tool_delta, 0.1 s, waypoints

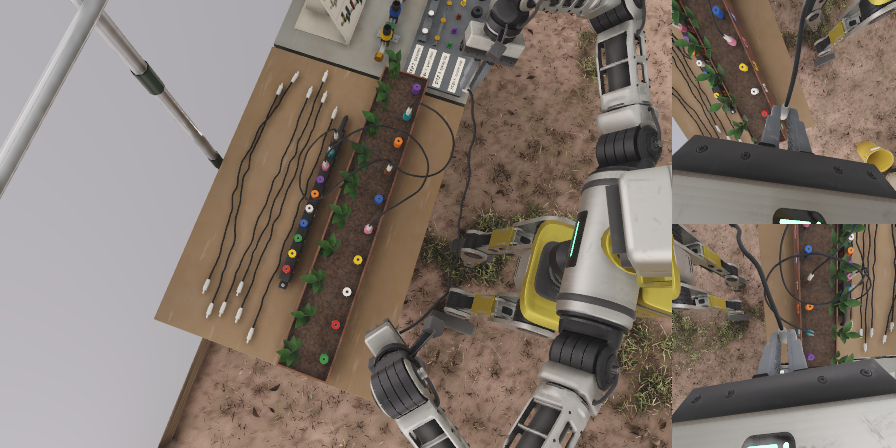R 294 774 475, -18 93 -32, -98 -13 18, 11. L 109 756 -64, 12 97 22, 57 12 -81, 11. Base. Camera 1135, 0 98 20, 100 0 0

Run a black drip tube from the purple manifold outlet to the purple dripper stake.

R500499501500499500490 L500499500499499500489 B502500498
